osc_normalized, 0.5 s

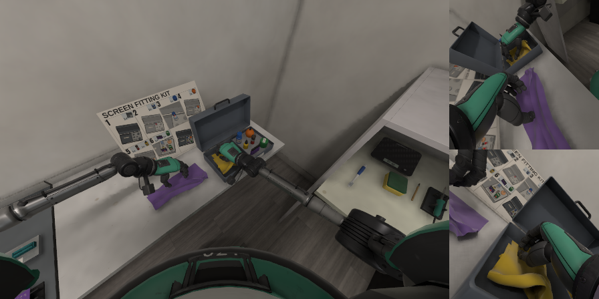R 538 -5 28, 45 31 -84, 62 56 55, 5, tips 16 38 124, 21 57 125, 4 58 125, -13 58 122, -28 60 109. L 399 174 56, 0 -1 -100, -61 80 -1, 54, tips 15 -12 124, 21 -81 125, 4 -81 125, -13 -81 122, -28 -84 110. Base. Camera 93 -4 605, 64 -3 -77, -5 -100 0

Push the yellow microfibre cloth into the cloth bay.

[-0.093, -0.077, -0.008, 0.000, 0.000, 0.000, 0.85, -0.004, -0.011, 0.006, 0.000, 0.000, 0.000, 0.000, 0.000, 0.000, 0.000, 0.000, 0.000, 0.000, 0.000, 0.000, 0.000, 0.000, 0.000, 0.000, 0.000, 0.000, -0.11, 0.000, 0.000, 0.000, 0.000, 0.000, 0.000, 0.000, 0.000, 0.000, 0.000, 0.000, 0.000, 0.000, 0.000, 0.000, 0.000, 0.000, 0.000]
